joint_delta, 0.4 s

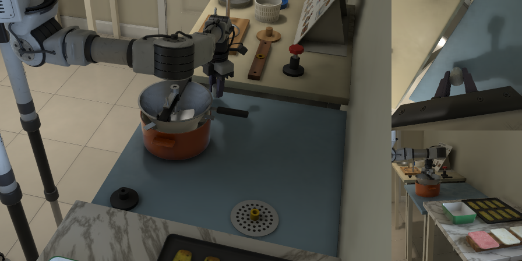R joints 30 94 -104 101 92 -76 42, 715 171 40, -1 0 -100, 49 -87 -1, 27. Torso joints 634. Base. Camera 529 -1112 905, 7 78 -62, 100 -9 0

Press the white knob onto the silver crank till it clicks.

R601566569565568456562473 T504 B500500500
